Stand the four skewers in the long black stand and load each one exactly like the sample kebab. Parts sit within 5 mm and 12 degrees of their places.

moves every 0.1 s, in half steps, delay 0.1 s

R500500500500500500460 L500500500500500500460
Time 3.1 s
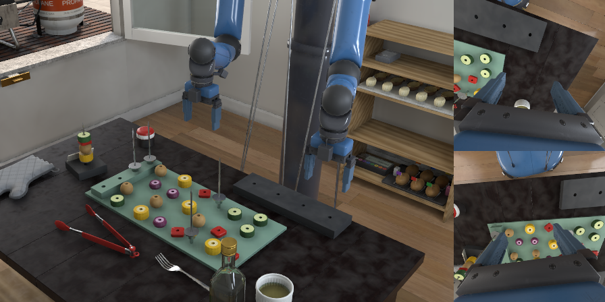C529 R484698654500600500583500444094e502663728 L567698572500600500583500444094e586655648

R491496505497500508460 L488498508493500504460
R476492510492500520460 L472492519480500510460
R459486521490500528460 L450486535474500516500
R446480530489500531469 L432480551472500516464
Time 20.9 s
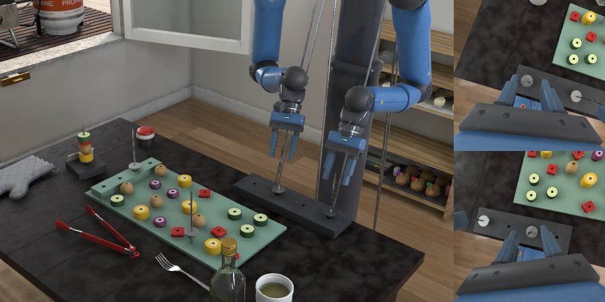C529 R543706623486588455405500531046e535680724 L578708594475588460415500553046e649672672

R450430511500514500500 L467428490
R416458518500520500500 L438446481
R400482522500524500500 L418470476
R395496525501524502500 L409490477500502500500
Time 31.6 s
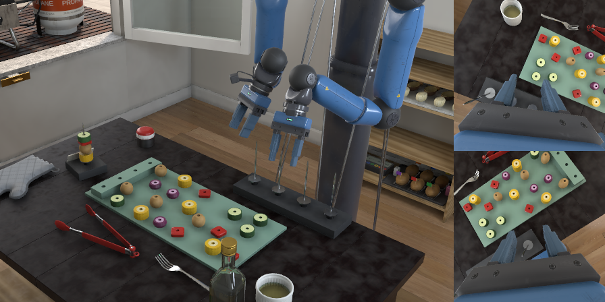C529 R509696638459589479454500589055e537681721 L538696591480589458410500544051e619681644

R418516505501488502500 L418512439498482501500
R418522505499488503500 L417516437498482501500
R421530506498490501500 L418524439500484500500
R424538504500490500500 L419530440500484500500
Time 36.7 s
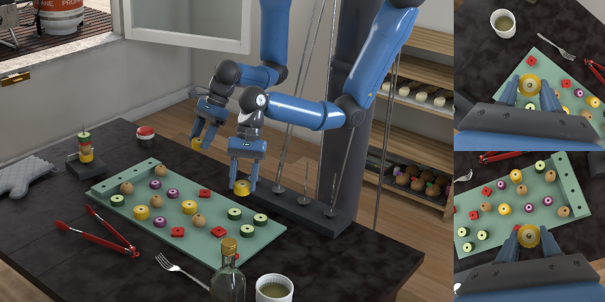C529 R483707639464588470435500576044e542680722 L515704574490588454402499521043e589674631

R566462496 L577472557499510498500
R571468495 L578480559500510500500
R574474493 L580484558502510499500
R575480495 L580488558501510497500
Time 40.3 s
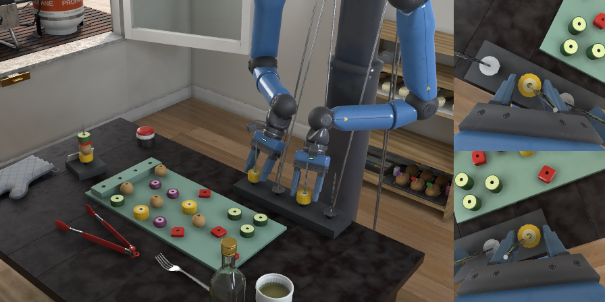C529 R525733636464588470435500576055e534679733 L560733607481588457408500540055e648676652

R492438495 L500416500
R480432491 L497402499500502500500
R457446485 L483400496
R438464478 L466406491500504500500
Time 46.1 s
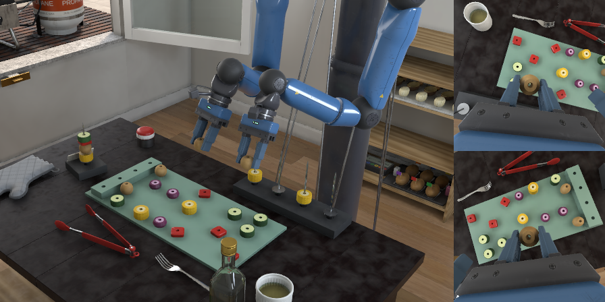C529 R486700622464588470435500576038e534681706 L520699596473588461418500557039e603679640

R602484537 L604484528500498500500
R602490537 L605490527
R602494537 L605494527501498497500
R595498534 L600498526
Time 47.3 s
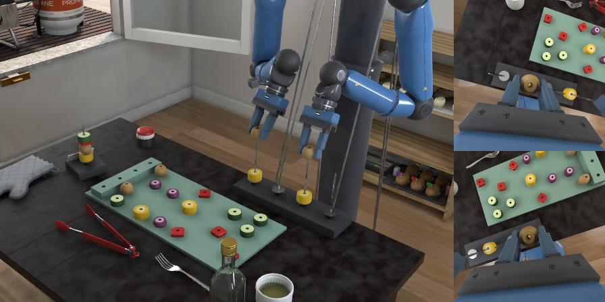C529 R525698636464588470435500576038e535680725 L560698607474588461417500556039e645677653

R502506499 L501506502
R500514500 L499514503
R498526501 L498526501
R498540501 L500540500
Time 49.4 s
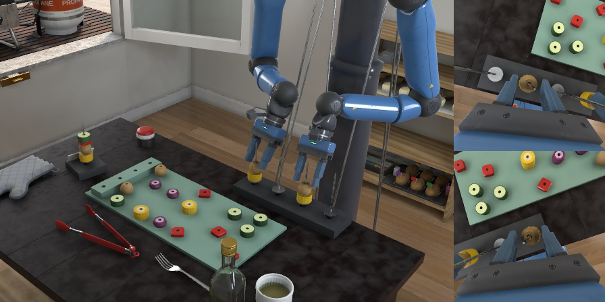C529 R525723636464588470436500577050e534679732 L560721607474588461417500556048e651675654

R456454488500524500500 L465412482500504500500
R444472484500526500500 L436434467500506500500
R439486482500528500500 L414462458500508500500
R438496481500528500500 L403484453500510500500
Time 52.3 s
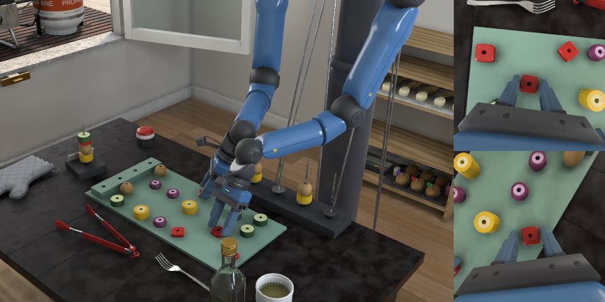C529 R486742625453588500501500600047e534680702 L498742577466588468431500573043e589674630

L502498499500500500497
R500498500500500500496 L502500499500500500496
hold
R500500500500500500496
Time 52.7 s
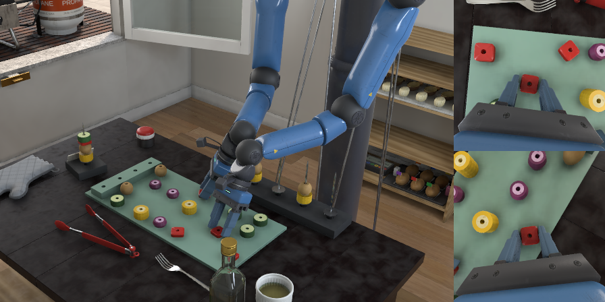C529 R487743626453588500501500600039e534680702 L498742577466588468431500573043e589674630

R500500500
R500500500500500500496 L500498500500500500496
hold
R500500500500500500496 L498498501500500500496
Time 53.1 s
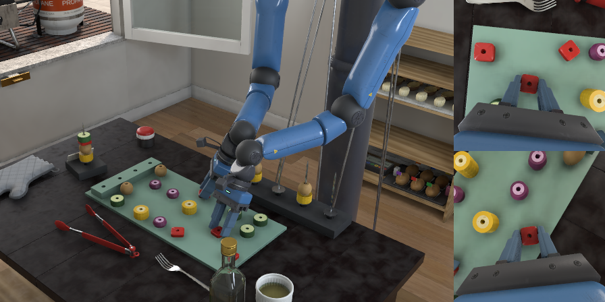C529 R486743626453588500501500600036e534680702 L498743577466588468431500573036e589674630

hold
L500500500500500500496
R500500500500500500506
hold
L500500500500500500506
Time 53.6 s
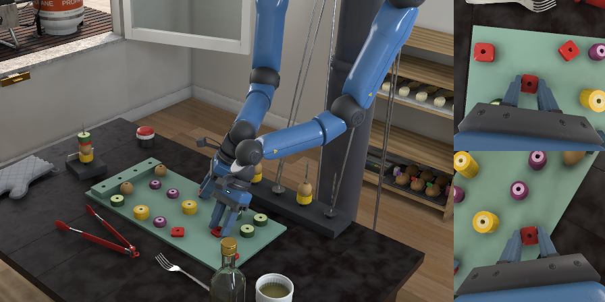C529 R486743626453588500501500600034e534680702 L498743577466588468431500573034e589674630

hold
R500496500 L500494500
R500476500500498500500 L501472502
R502452499500494500500 L504446502
R504432500500486500500 L508422505500498500500
R507420500500478500500 L516408506
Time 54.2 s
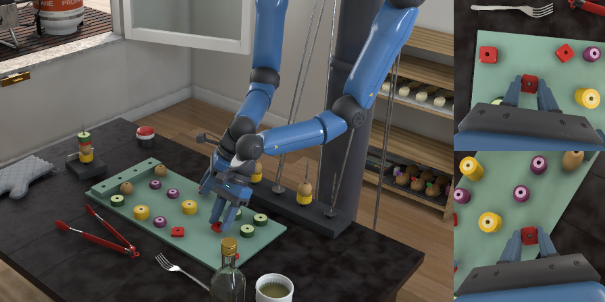C529 R486737625453588499498500600034e534680703 L498737577466588468431500573034e590675631

R511416502500476500500 L528406513500498500500
R517418504500476500500 L538412518500496500500
R528420506500474500500 L548420524500496500500
R534426509500472500500 L561428528500496500500
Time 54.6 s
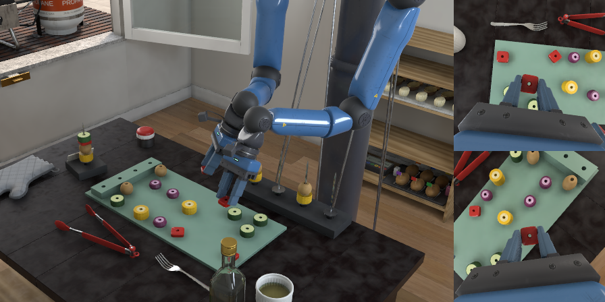C529 R488722626454588492483500599034e536681708 L503719580466588467430500572034e596677633

R540432510500472500500 L571440533502496499500
R548442512503472501500 L577450538502496499500
R554452513503472501500 L583460540499496498500
R555462515500472500500 L585468540499496498500
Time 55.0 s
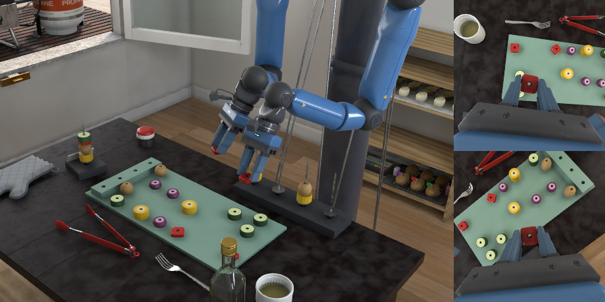C529 R498704628457588481460500592034e537681712 L519703587467588467428499569034e606680638

R556472516499472498500 L586476542500496500500
R559478517500472500500 L587482544502494499500
R559484517500472500500 L590488544
R559490517500472500500 L589494543499496498500
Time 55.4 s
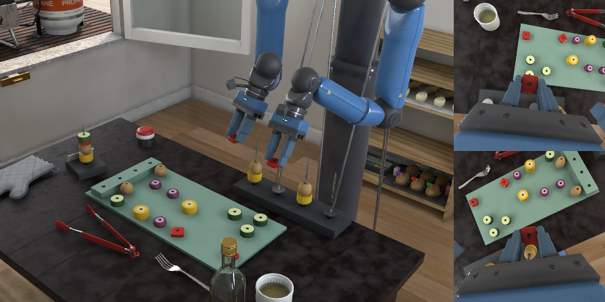C529 R511697632462588473441500581034e537681719 L538697597468588465426500567034e622681645

R556496516499472498500 L585498540500494500500
R552500514499476498500 L575500535
R535508511502484499500 L551508524500498500500
R518514505502490499500 L528514513
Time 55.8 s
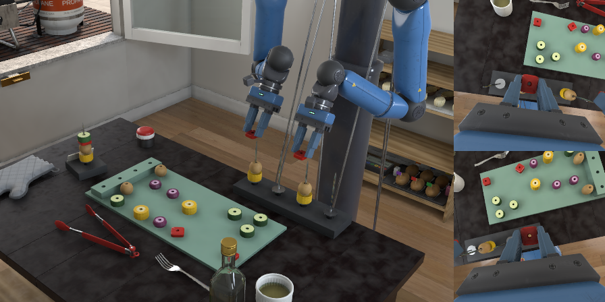C529 R523696635468588465426500568034e536680727 L556696605469588464424499565034e641678653

R506512501 L510512505
hold
hold
hold
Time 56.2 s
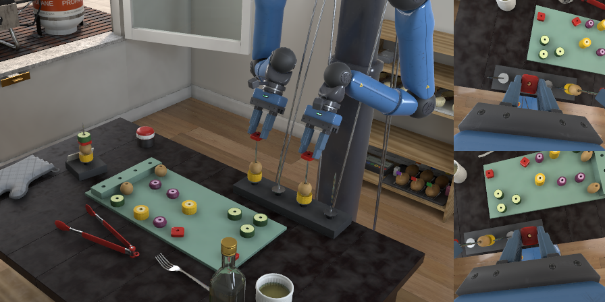C529 R525698636470588464423500564034e535679729 L560698607470588464423500564034e647676655

hold
R500506500 L500506500
R497514499 L498514501
R497526499 L498526501
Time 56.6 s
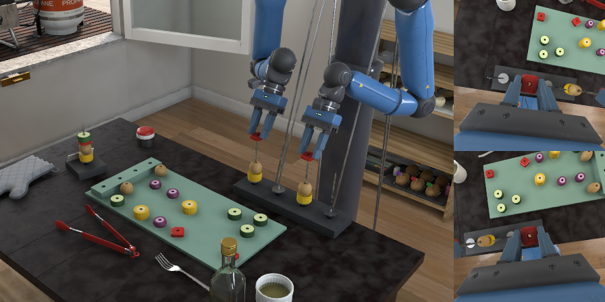C529 R525699636470588464423500564034e535679730 L560699607470588464423500564034e647676655

R499536498 L498538501
R500546500 L500546500
R501552502 L503554501
R501556502 L501556502
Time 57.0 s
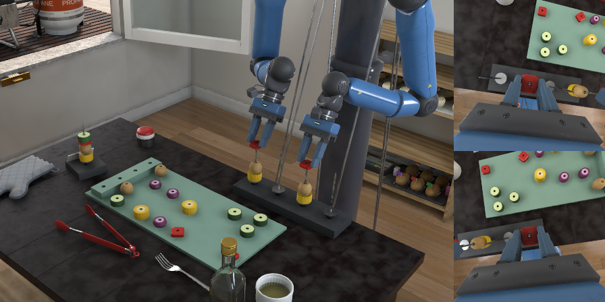C529 R525705636470589464423500564034e535679733 L559705607470588464423500564034e649675656

R500552500 L500554500
R500540500 L500540500
R500526500500500500513 L500524500500500500513
L500512500
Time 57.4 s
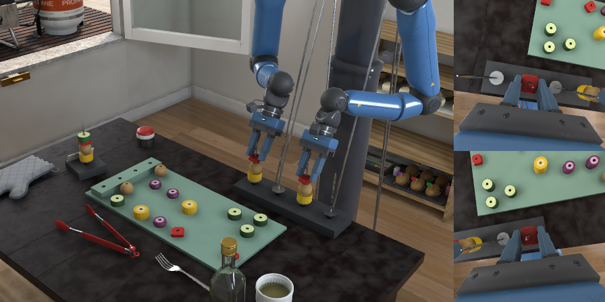C529 R525717636470588464423500564034e535678735 L560717607470588464423500564034e652675657

R500502500
hold
R500494500500500500506 L500496500
R500470500 L500478500
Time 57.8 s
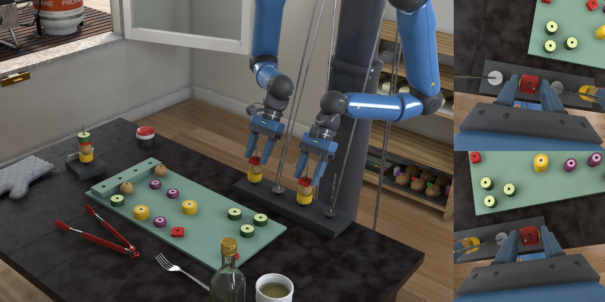C529 R525719636470588464423500564047e535678736 L560719607470588464423500564047e652674657

R500442500 L497458499500500500506
R497418499 L484450489500498500500
R489408498 L469450477
R455432489500504500500 L454464465500496500500
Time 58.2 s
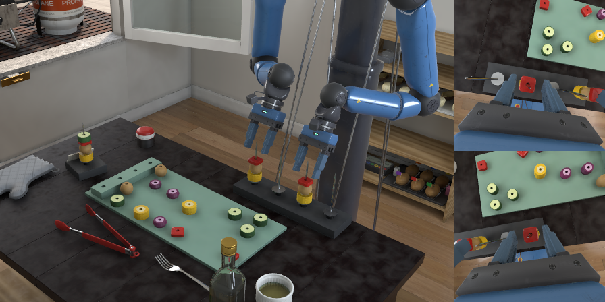C529 R525708636470588464423500564053e535679733 L558712607470588464423500564053e649676656

R416466480500508500500 L444482460
R398486475500510500500 L440494458502496499500
R396496474501510502500 L439500456
R397502476501510502500 L440504458500498500500
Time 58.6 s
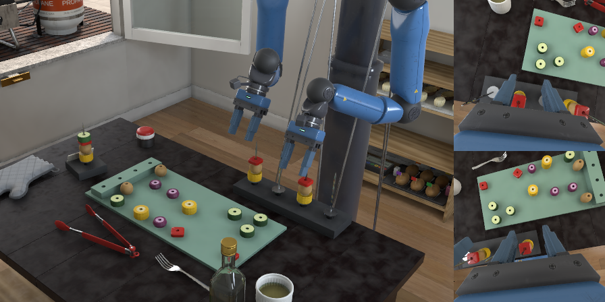C529 R510698632469589465426501568053e539680724 L547707598471588463421500562053e633680651

R398504478500510500500 L440508458498496501500
R397504476498510501500 L441512460
R397506476499510503500 L441518460500496500500
R397510476501510502500 L445526462
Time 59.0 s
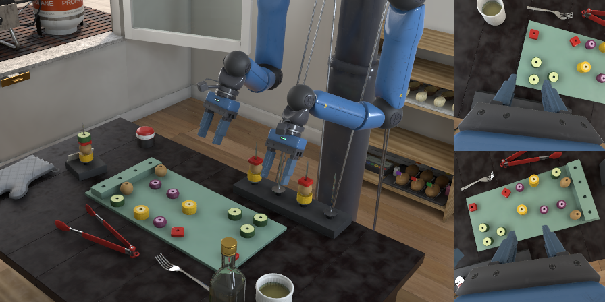C529 R487698627467589468431501573053e536681712 L533709589472588463420500560053e619681644

R397512476500510500500 L448534464500498500500
R398514478498510501500 L456546469500498500500
R399518477499510503500 L464554473498498501500
R401524476501510502500 L474556481498498501500
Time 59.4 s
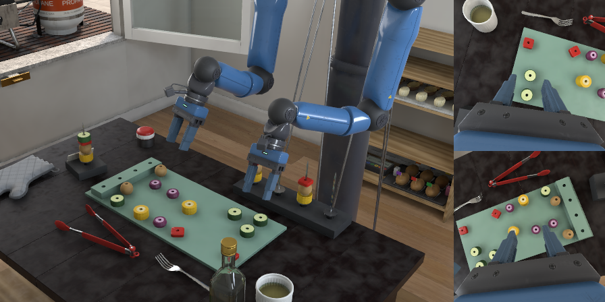C529 R464701622464589470437500578053e528679700 L522717581473589462419500558053e608680638

R402528477500510500500 L485556488
R405534478498508501500 L494544494500498500500
R408542478498508501500 L499528498
R413554480500510500500 L501514502
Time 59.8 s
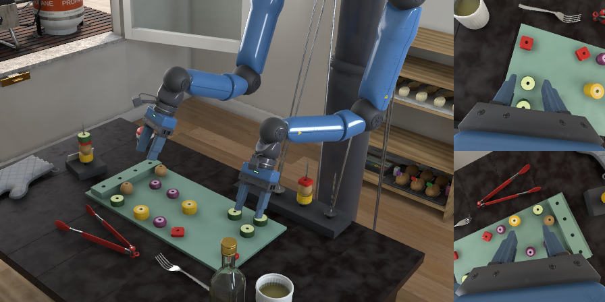C529 R442707617462589473442500582053e516676690 L518728577474588462418500557053e604679637

R423564480501508502500 L501504502
R443572485499506503500
R463576490498506501500
R481562496
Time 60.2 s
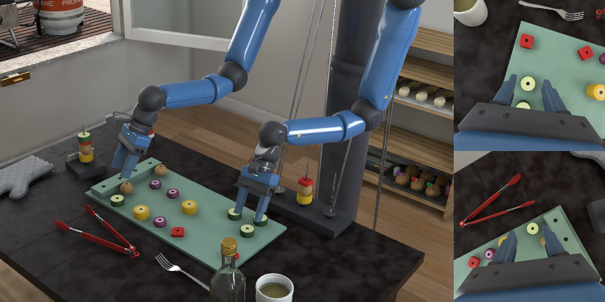C529 R427718613461589476447500585053e506670683 L518730578474588461418500557053e605679637

R494542499500502500500
R502522499
hold
R502500499
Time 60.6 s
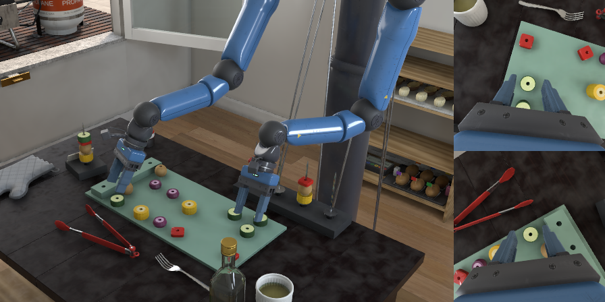C529 R423730612460589476449500586053e504668681 L518730578474588461418500557053e605679637

hold
hold
R500514500500502500496 L500512500500500500496
R502528499 L501528502
R501542497 L501544502
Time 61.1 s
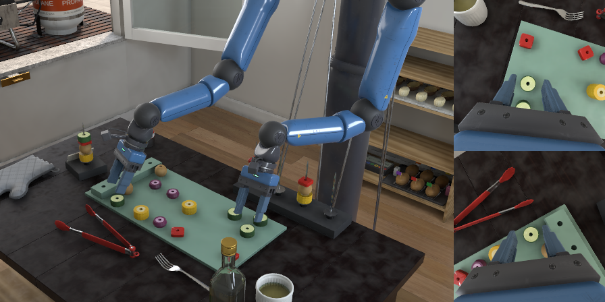C529 R423731612460588477450500586053e503668681 L518731578474588461418500557053e604679637

R502550499 L500552500500500500497
R500542500500500500497 L498542501
R500526500 L500526500
R501512502 L501512502
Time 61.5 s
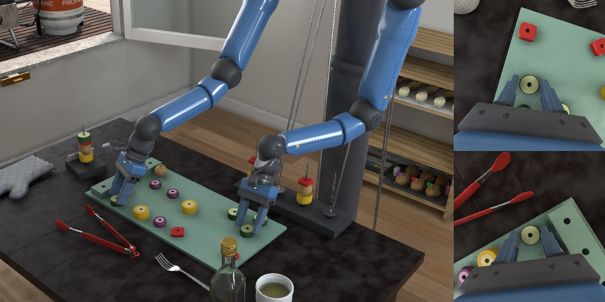C529 R423741612460589477450500586046e502666679 L518741578474588461418500557046e604679636

hold
hold
R500498500500500500496 L500498500500500500496
hold
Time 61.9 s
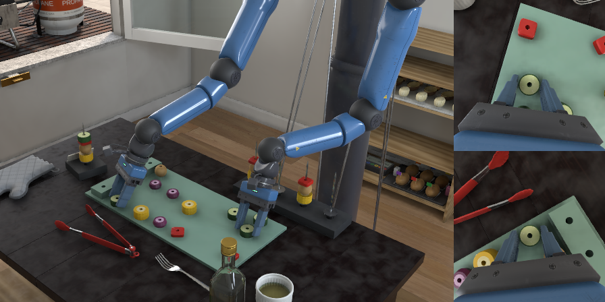C529 R423743612460589477450500587046e501666679 L518743578474588461418500557046e604679636

R500500500500500500496
hold
R501500502500500500496
L500500500500500500496
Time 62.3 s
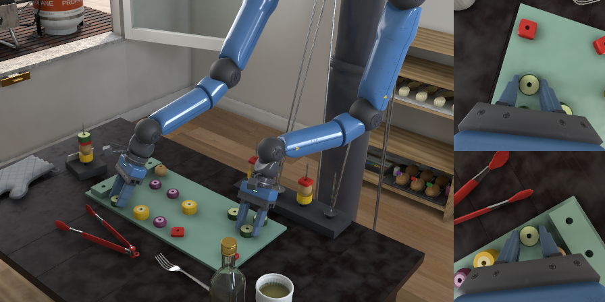C529 R423743612460588477450500587040e501666679 L518743578474588461418500557042e604679636

R500500500500500500496
L500500500500500500496
hold
R500500500500500500506 L500500500500500500496
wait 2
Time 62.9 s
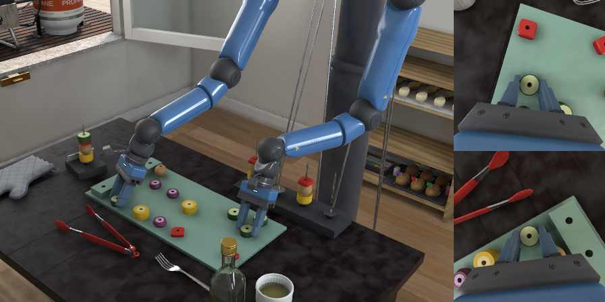C529 R423743612460588477450500586038e501666679 L518743578474588461418500557039e604679636

R500470500 L501476502501500502506
R506438501500498500500 L503450501
R517414504 L504430502500500500500
R530404507 L508422505
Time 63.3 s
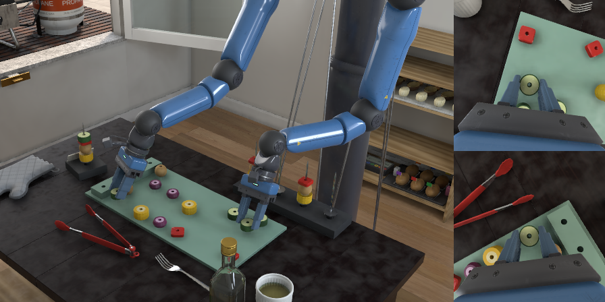C529 R424734612460588476449500586038e503668680 L518736578473588462418500557038e605679637

R547404510 L513418509
R564414514500498500500 L519418514
R577428517 L526422519
R586440519 L534428523
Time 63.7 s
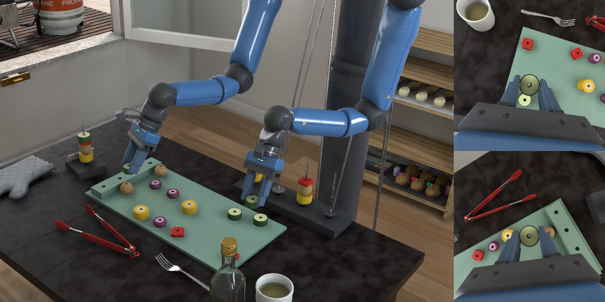C529 R435714615460588476448500586038e512673686 L521717580473588462418500557038e607680638

R592450522500498500500 L542436528
R598458523 L549442532500498500500
R601464523502498499500 L555450538
R602470522502498499500 L559458540
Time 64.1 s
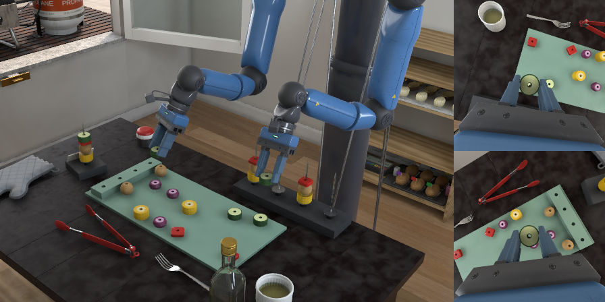C529 R456703620460588475447500585038e523678694 L531704587473588461417499556038e613681641

R604478521 L561468544
R605482523500498500500 L565478546
R606484525 L568484547
R606488525 L568488547
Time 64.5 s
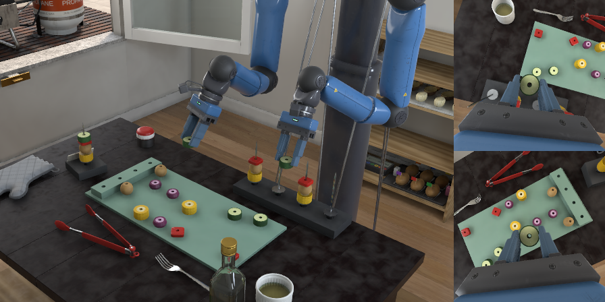C529 R478698625460588475446500584038e532680704 L545697597473588461417499556038e625681647

R606492525501498497500 L564494544499498498500
R606494525501496497500 L556500540
R607496522 L539508527
R605498523500498500500 L520514513
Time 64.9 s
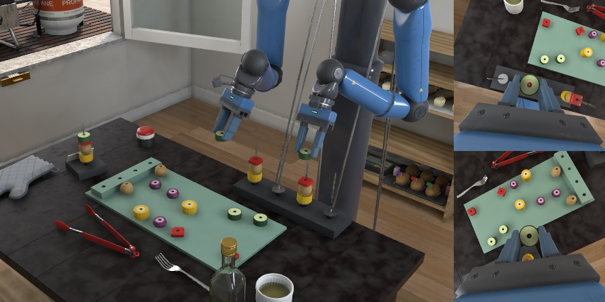C529 R499696630461588474445500584038e537681715 L557696605474588461417500556038e641678652

R599502522 L506512506
R588504519
R562510512
R536516508502498499500
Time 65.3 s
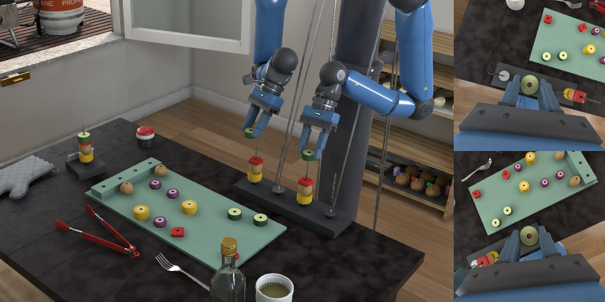C529 R522696636461588474444500583038e536680721 L560698607474588461417500556038e645677653

R517512504
hold
hold
hold
hold
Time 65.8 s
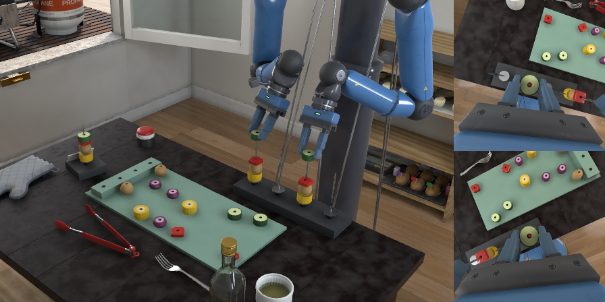C529 R525698636461588474444500583038e535680723 L560698607474588461417500556038e645677653

R501508497 L500506500
R501516497 L500514500
R500526500 L500526500
R500538500 L500538500
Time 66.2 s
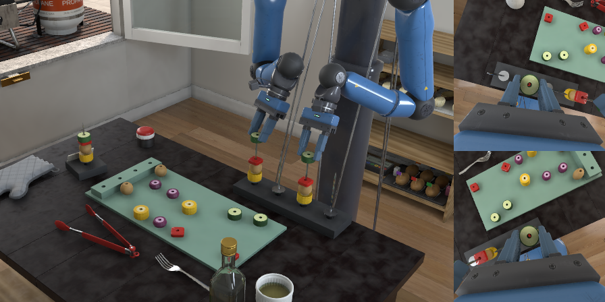C529 R525700636461588474444500583038e535680723 L560700607474588461417500556038e646677653

R500560500 L500560500
R501572502 L500574500
R501556502 L501558502
R500532500499500498515 L501530502501500502515
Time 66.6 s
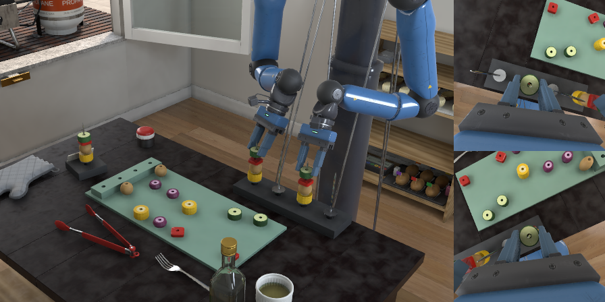C529 R525712636461588474444499583038e535680727 L560712607474588461417501555038e649676654

R500512500 L500510500
L500502500
R500502500500500500500
hold
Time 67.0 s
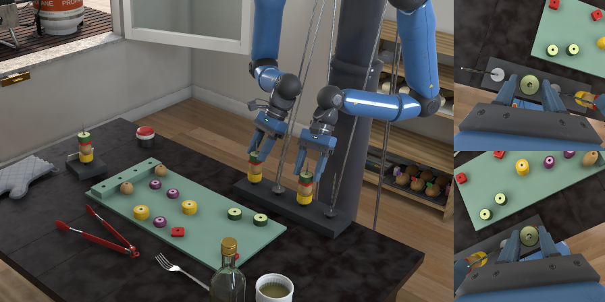C529 R525716636461588474444500583043e534679729 L560716607474588461417500555053e650675655

hold
hold
hold
R500494500 L500496500
R500484500e500486500 L500484500e500486500
